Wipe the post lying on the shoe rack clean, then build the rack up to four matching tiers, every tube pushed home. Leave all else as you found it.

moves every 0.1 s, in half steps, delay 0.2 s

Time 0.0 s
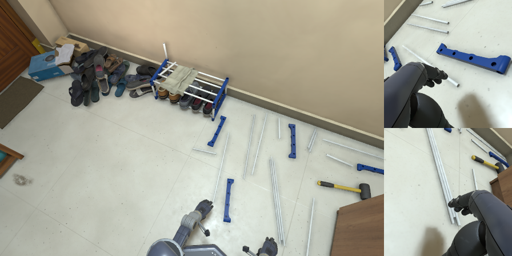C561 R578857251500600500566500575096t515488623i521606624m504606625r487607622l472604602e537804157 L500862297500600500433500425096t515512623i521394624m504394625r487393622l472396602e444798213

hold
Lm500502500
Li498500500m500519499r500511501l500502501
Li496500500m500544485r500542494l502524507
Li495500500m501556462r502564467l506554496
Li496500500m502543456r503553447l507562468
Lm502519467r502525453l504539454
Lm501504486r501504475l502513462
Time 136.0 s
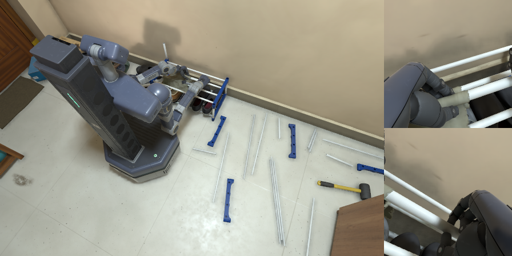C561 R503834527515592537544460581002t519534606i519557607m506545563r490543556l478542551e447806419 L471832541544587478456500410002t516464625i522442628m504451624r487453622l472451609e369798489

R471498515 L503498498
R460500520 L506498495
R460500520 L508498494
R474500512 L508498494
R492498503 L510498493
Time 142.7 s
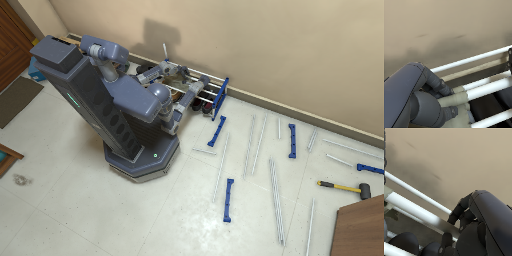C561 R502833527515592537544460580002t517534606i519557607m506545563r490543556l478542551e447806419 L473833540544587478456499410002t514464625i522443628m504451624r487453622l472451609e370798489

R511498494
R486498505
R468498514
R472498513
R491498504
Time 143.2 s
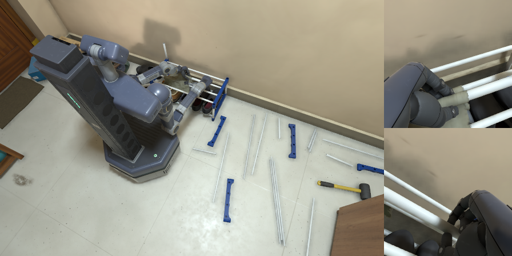C561 R505834526515592537544460580002t517534606i519557607m506545563r490543556l478542551e448806419 L473833540544587478456499410002t515464625i522443628m504451624r487453622l472451609e370798489

R514500492
R529500485
R526498488
R509498496
R485498506
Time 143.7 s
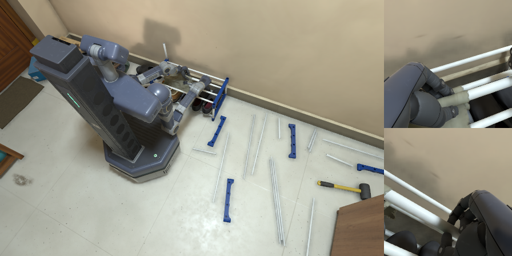C561 R505834526515592537544461581002t518534606i519557607m506545563r490543556l478542551e448806419 L473833540545587478456500410002t515464625i522443628m504451624r487453622l472451609e370798489

R470498513
R474498512
R491498504
R512500493
R529500485
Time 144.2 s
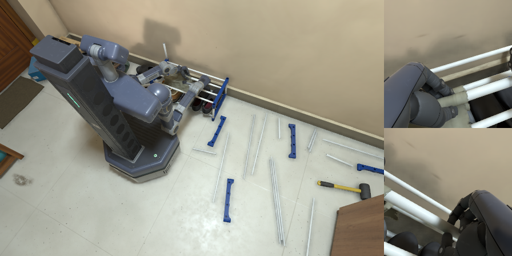C561 R503833527515592537544460580002t517534606i519557607m506545563r490543556l478542551e447806419 L473833541544587478456499410002t514464625i522443628m504451624r487453622l472451609e370798489

R526498488
R511498494
R485498506
R468498514
R472498513
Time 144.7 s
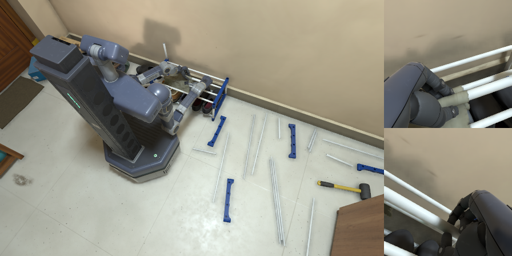C561 R506834525515592537544460581002t518534606i519557607m506545563r490543556l478542551e448806419 L473833540544587478456500410002t515464625i522443628m504451624r487453622l472451609e370798489

R491498504
R514500492
R529498485
R526498488
R509498496
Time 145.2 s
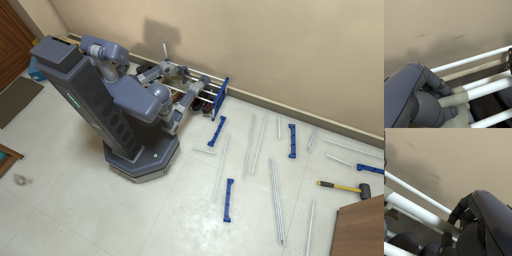C561 R503834527515592537544460581002t518534606i519557607m506545563r490543556l478542551e448806419 L473833540545587478456499410002t515464625i522443628m504451624r487453622l472451609e370798489

R485498506
R468498514
R474498512
hold
hold
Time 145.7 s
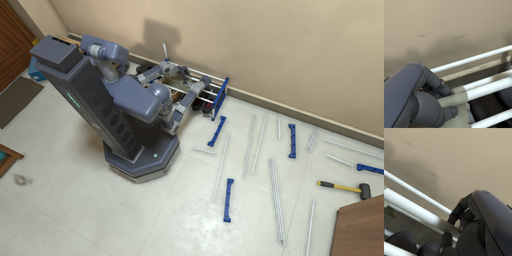C561 R503833527515592537544460580002t517534606i519557607m506545563r490543556l478542551e448806419 L473833541544587478456499410002t514464625i522443628m504451624r487453622l472451609e370798489

hold
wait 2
R502500499
R517500492
R531498484
R526498485
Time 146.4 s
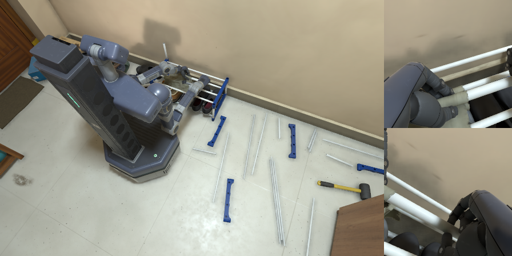C561 R502834527515592537544460580002t517534606i519557607m506545563r490543556l478542551e447806419 L473833540545587478456499410002t514464625i522443628m504451624r487453622l472451609e370798489

R511498494
R488498507
R471498515
R472498513
R489498506
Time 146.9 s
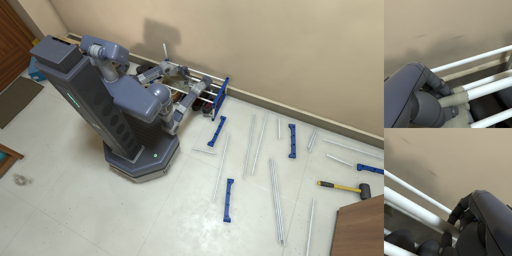C561 R505834526515592537544460580002t517534606i519557607m506545563r490543556l478542551e448806419 L473833540544587478456500410002t515464625i522443628m504451624r487453622l472451609e370798489

R512498493
R531498484
R525498486
R509498496
R486498505
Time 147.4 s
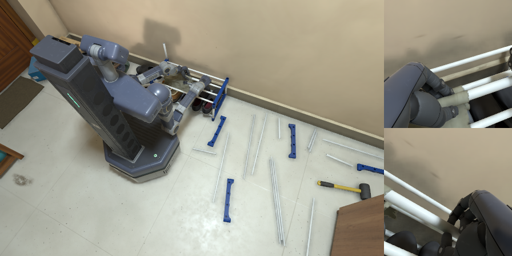C561 R505834526514592537544461581002t518534606i519557607m506545563r490543556l478542551e448806419 L473832540545587478456500410002t515464625i522443628m504451624r487453622l472451609e370798489

R471498515
R474498512
R489500506
R512500493
R529498485
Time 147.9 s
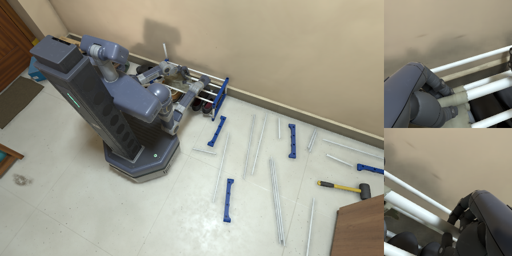C561 R503833527515592537544460580002t517534606i519557607m506545563r490543556l478542551e448806419 L473833541544587478456499410002t514464625i522443628m504451624r487453622l472451609e370798489

R525498486
R509498496
R486498505
R471498515
R474498512
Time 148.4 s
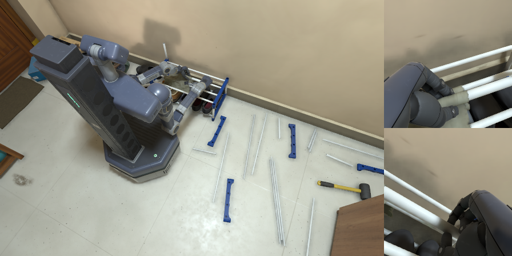C561 R506834525515592537544461581002t518534606i519557607m506545563r490543556l478542551e448806419 L473833540544587478456500410002t515464625i522443628m504451624r487453622l472451609e370798489

R491498504
R512500493
R529500485
R526498488
R509496496
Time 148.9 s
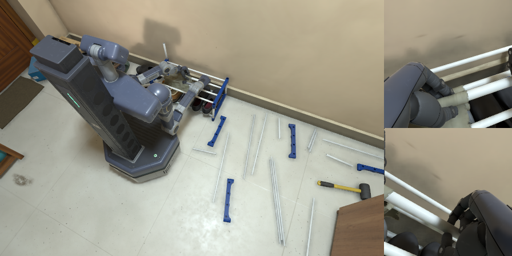C561 R503834527515592537544460581002t518534606i519557607m506545563r490543556l478542551e448806419 L473833540545587478456500410002t515464625i522443628m504451624r487453622l472451609e370798489

R486498505
R470498513
R474498512
R489498506
R512500493
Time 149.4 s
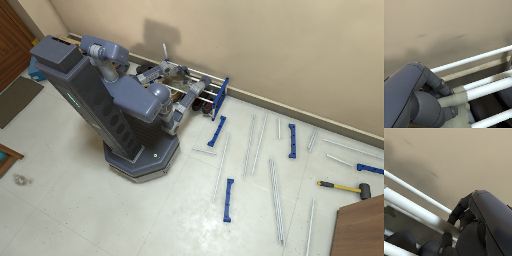C561 R504833527515592537544460580002t517534606i519557607m506545563r490543556l478542551e448806419 L473833541544587478456499410002t514464625i522443628m504451624r487453622l472451609e370798489

R529500485
R526498488
R509498496
R486498505
R471498515
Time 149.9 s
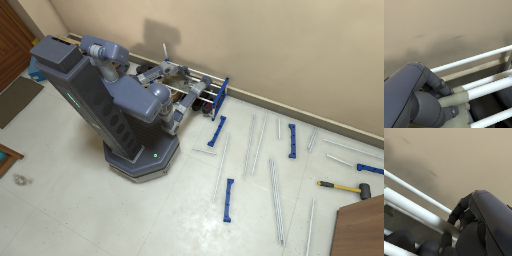C561 R506834525515592537544461581002t518534606i519557607m506545563r490543556l478542551e448806419 L473833540545587478456500410002t515464625i522443628m504451624r487453622l472451609e370798489

R474498512
R491498504
R512498493
R529498485
R526498488
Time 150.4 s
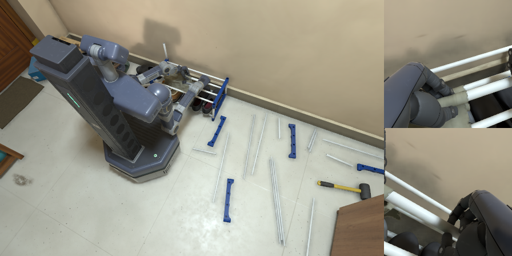C561 R503833527515592537544460580002t517534606i519557607m506545563r490543556l478542551e448806419 L473833540545587478456499410002t514464625i522443628m504451624r487453622l472451609e370798489

R509498496
R485498506
R470498513
R474498512
R491500504
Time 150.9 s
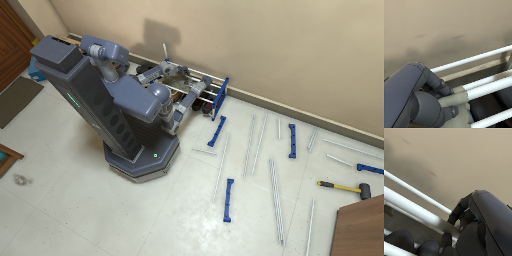C561 R505833526515592537544460580002t517534606i519557607m506545563r490543556l478542551e448806419 L473833540544587478456499410002t515464625i522443628m504451624r487453622l472451609e370798489

R512500493
R529498485
R526498488
hold
hold
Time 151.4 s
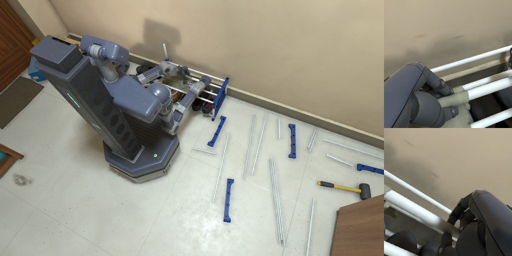C561 R505834526515592537544461581002t518534606i519557607m506545563r490543556l478542551e448806419 L473832540545587478456500410002t515464625i522443628m504451624r487453622l472451609e370798489

hold
hold
hold
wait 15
R512498493
R526498485
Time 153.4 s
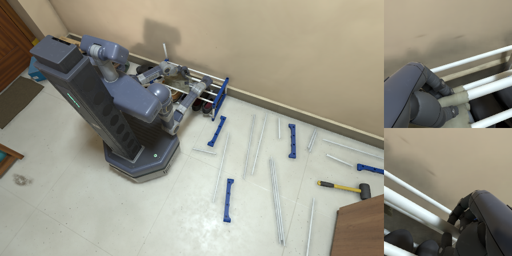C561 R507834525515592537544460581002t518534606i519557607m506545563r490543556l478542551e448806419 L473833540544587478456499410002t515464625i522443628m504451624r487453622l472451609e370798489

R543498477
R555496473
R557490472 Lt500487495
R551486474 Lt500489496i499510497
R540484480 Lt500493497i499508497m500501500
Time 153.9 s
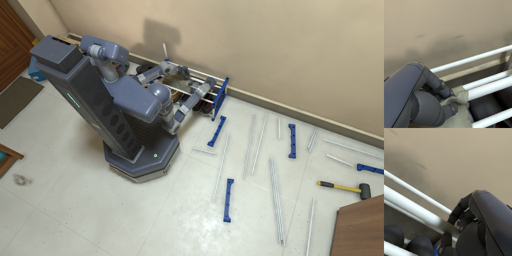C561 R515833521515592537544460580002t518534606i519557607m506545563r490543556l478542551e449805420 L473833540544587478456500410000t516460624i522447626m504450624r487453622l472451609e370798489

R529484485 Lt500494498i499507497
R514488492
R503494498
hold
hold
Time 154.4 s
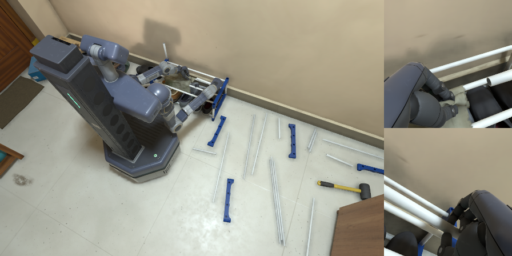C561 R525830516515592537544461580002t518534606i519557607m506545563r490543556l478542551e452805423 L473833540544587478456500410000t515462625i521450626m504451624r487453622l472451609e370798489

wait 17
Lt500494498i500502499m500498500r500497500l500498500
Lt500504499i500489502m500489501r500489501l498490501
Lt500515500i500482502m500478502r499480501l499479501
Lt500518500i500478501m500482501r500479500l500479500
Li500482498m500486500r501486499
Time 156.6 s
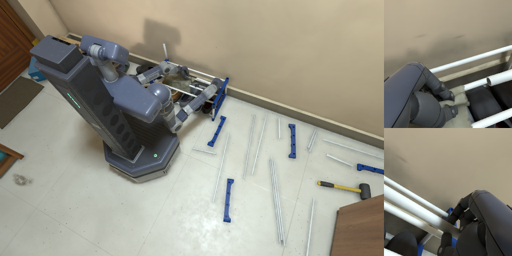C561 R525830516515592537544461580002t518534606i519557607m506545563r490543556l478542551e452805423 L473833540544587478456500410002t515464624i521448626m504445625r487447622l471445610e370798489

Lm500493499r501491499l501492499
Lr500494499l501494499
hold
hold
hold
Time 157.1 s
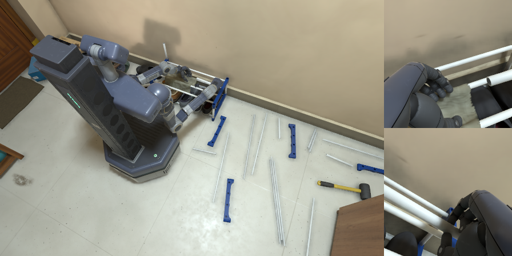C561 R525830516515592537544461580002t518534606i519557607m506545563r490543556l478542551e452805423 L473833540544587478456500410040t515481624i521426625m504426625r487427621l472424609e370798489

L497494500
L496486501
L492476503
L491464504
L488454507e494496512
L480446510
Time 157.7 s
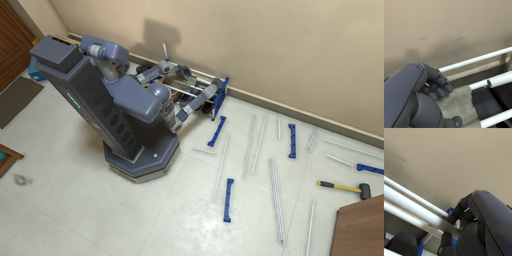C561 R525830516515592537544461580002t518534606i519557607m506545563r490543556l478542551e452805423 L472830540544587478456500410040t515481624i521425625m504426625r487425621l472423609e370798489

L474442512
L474440512
L476448511
L482462509
L489476506
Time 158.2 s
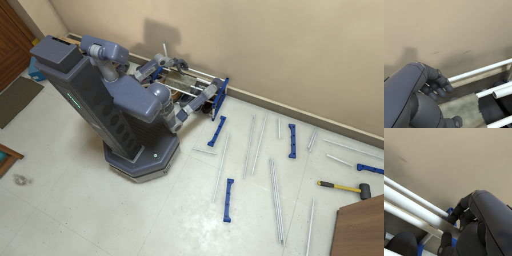C561 R525830516515592537544461580002t518534606i519557607m506545563r490543556l478542551e452805423 L467815543545587478456500410040t515481624i521425625m504426625r487425621l472423609e368797492

hold
hold
hold
L499498498
hold
hold
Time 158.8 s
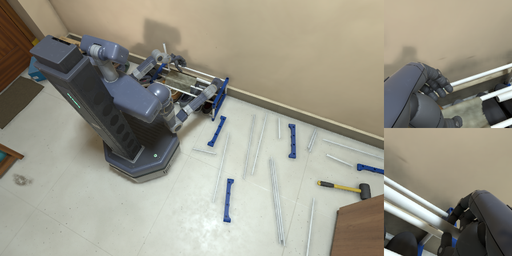C561 R525830516515592537544461580002t518534606i519557607m506545563r490543556l478542551e452805423 L464810545544587478456500410040t515481624i521425625m504426625r487425621l472423609e368796493

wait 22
Lt500501500i500499500
Lt500507501i499491501m500509497r501505498l500502500
Lt500518501i497480501m501522480r501521487l503515497
Lt500525500i495476500m502529460r502533467l505531483
Lt500524497i495479497m502521455r502529453l506536462
Lt500515497i497488497m501508470r502512461l504523457
Lm501502490r501502478l501507469
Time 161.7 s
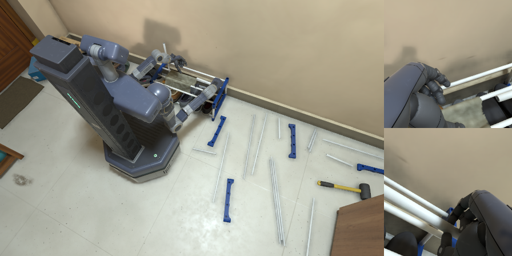C561 R525830516515592537544461580002t518534606i519557607m506545563r490543556l478542551e452805423 L464810545544587478456500410054t515497626i518407627m505448605r488447607l475439605e368796493

Lm500500496
Lt500501500m500500498r500500498
Lt500497501i499502500r500500498l501500498
L498498497504498502500t500485502i499510501
L494494489511498504500t500484499i500512501
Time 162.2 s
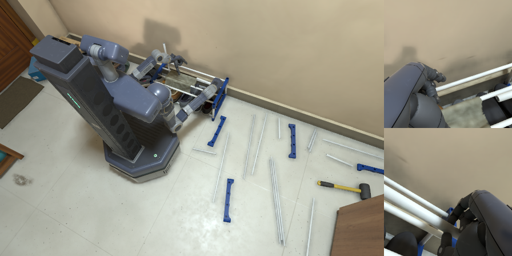C561 R525830516515592537544461580002t518534606i519557607m506545563r490543556l478542551e452805423 L464810545544587478456500410070t515512623i516397624m506457575r490460568l478461561e368796493

L493490478518496507500t500486497
L490486470526492511500t500491491i500508492
L489484466531492511500t501489484i500510486
L486482465532492513500t501491486i501511483
L487484462534490515500t501488490i501510488
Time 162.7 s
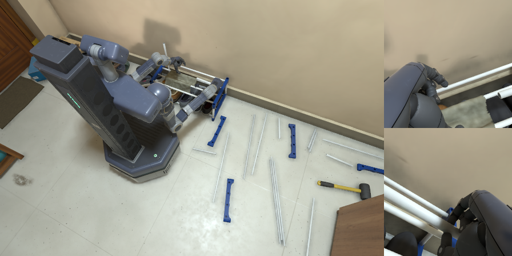C561 R525830516515592537544461580002t518534606i519557607m506545563r490543556l478542551e452805423 L462808540539592494460512409042t515492619i515414623m506456574r490460566l479461560e367799488

L487484462534490515500t500491497i501510495
L488486464532492513500t500498499i500501500m500500499r500500499l500500499
L487486467532492513500i500501500m501500500r499500500l500499500
L489488473526494511500t500499500i500502500m501500500r499500500
L493492480518496507500m500500501r500500501
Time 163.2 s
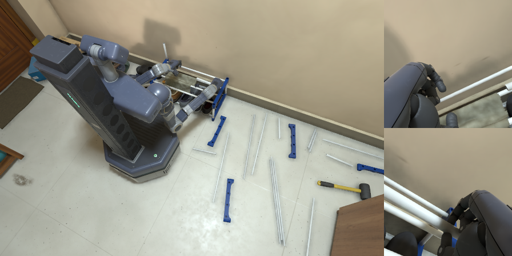C561 R525830516515592537544461580002t518534606i519557607m506545563r490543556l478542551e452805423 L458804532528593523464533413022t516479607i516427608m506456574r490460566l479461560e366801482

L497496490509496506500t500500499i500502499
L499498496t501497499i501504498m499500499r500500499l500500499
Lt500500499i500501500m500500499r500500499l500501500
Lt500497500i500503500l500501499
Lt500500501i500499501l500501500
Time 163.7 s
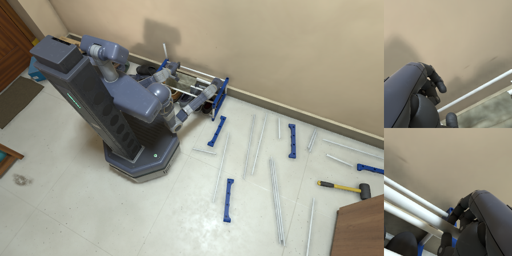C561 R525830516515592537544461580002t518534606i519557607m506545563r490543556l478542551e452805423 L456802528520590538465543417021t517479606i517429607m506456574r490460566l479460560e366802480

Lt500499501i500499500m500500501
R502496499501500502500 L497500500502500499500
R508494501502498506500 L497500500506500498500
R517490502501494512500 L498500497512502496500
R528482504501490522500 L496502495518502494500
R536476505502488529500 L495504494523502490500
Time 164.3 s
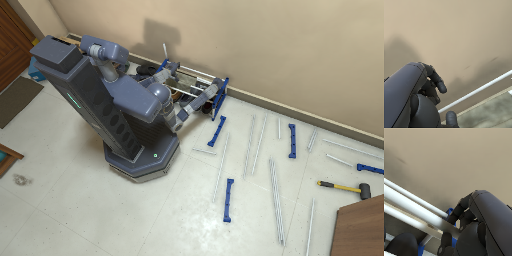C561 R526829517511592538545461581002t518534606i519557607m506545563r490543556l478542551e453805424 L456802528521589541465546418018t517477607i517430608m506456574r490460566l478461559e365802480

R542474506504488532500e561472554 L494506492527502489500
R540474507504488532500 L492506493527502489500
R534472509501486532500t503519488i504482489 L494504492527502489500
R521474511499486528500 L494504492524502492500
R489478521493488523500 L496504495518502494500
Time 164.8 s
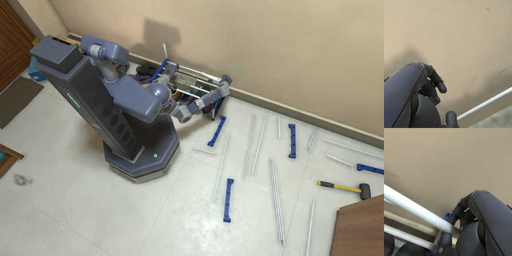C561 R535824519481590540545472585002t518534606i519557607m506545563r490543556l478542551e468798436 L455803528529575559469566432019t517477607i517430608m506456575r490460566l478461559e357805472

R455482529488488517500 L498502497512500496500
R425486534482490509500
R410488533477492503500
R398488524479496496500
R395486514480500490500
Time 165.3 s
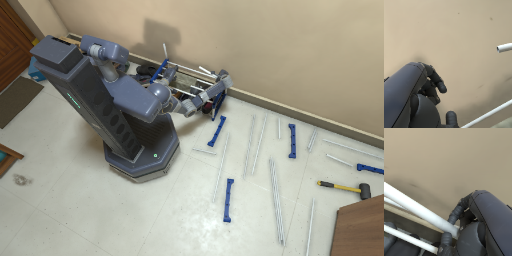C561 R524819525462589526538489592002t518534606i518557607m506545563r490543556l478542551e475792443 L455804527532566567471575440019t517477607i517430608m506456575r490460566l478461559e353805467

R394484505480502483500
R394484500480504480500
R392484497480506480500
R393484498480506480500
R399486499481506482500
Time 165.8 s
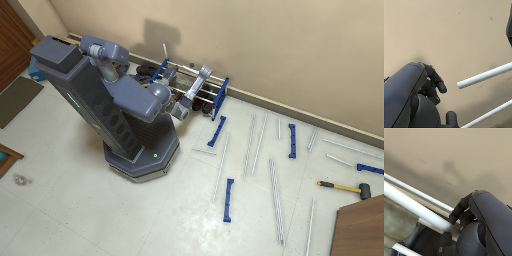C561 R496815527475597509540502592002t518534606i518557608m506545563r490543556l478542551e463798440 L455804527532566567471575440019t517477607i517430608m506456575r490460566l478461559e353805467

R410488500485504484500
R434492500488502487500
R459494499491502492500
R480496500
hold
